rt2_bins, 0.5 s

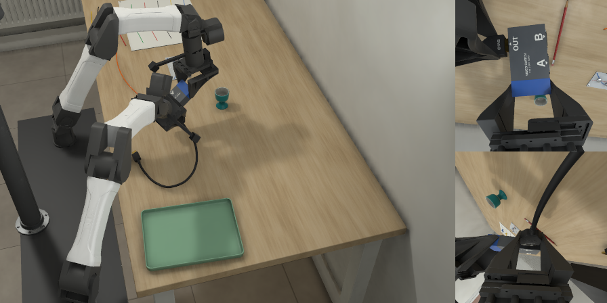R 410 249 902, 28 68 -68, -78 -25 -57, 38. L 452 332 947, 7 1 -100, -29 96 -1, 65. Camera 203 -1055 2068, 19 68 -70, 96 -27 0

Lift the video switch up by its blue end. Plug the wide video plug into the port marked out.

0 129 128 129 128 129 127 159 129 128 129 128 126 128 69
